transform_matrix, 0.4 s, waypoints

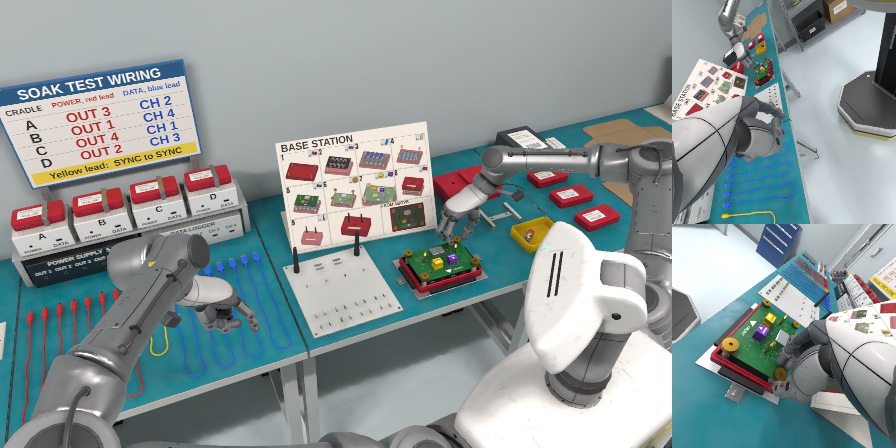R 611 -374 53, 0 0 -100, 23 97 0, 26, tips 15 30 134, 25 71 135, 7 72 135, -11 43 71. L 512 321 231, 0 14 -99, -6 99 14, 0, tips 27 -85 102, 31 -119 131, 6 -44 70, -11 -41 63. Base. Camera -113 455 998, 65 -40 -65, -54 -84 -1
right matrix: -0.972 0.235 0.000 0.611 0.235 0.972 0.005 -0.374 0.001 0.005 -1.000 0.053; gripper: 0.026; thumb: 0.015 0.030 0.134; index: 0.025 0.071 0.135; middle: 0.007 0.072 0.135; ring: -0.011 0.043 0.071
left matrix: -0.998 -0.065 0.002 0.512 -0.064 0.987 0.145 0.321 -0.011 0.144 -0.989 0.231; gripper: 0.000; thumb: 0.027 -0.085 0.102; index: 0.031 -0.119 0.131; middle: 0.006 -0.044 0.070; ring: -0.011 -0.041 0.063
base: 0.000 0.000 0.000

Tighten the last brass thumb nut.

right matrix: -0.970 0.244 -0.003 0.613 0.244 0.970 0.006 -0.377 0.004 0.005 -1.000 0.052; gripper: 0.017; thumb: 0.016 0.035 0.134; index: 0.025 0.066 0.135; middle: 0.007 0.067 0.135
left matrix: -0.998 -0.065 0.001 0.512 -0.064 0.987 0.145 0.321 -0.011 0.145 -0.989 0.231; thumb: 0.027 -0.085 0.103; middle: 0.006 -0.043 0.070; ring: -0.010 -0.040 0.064
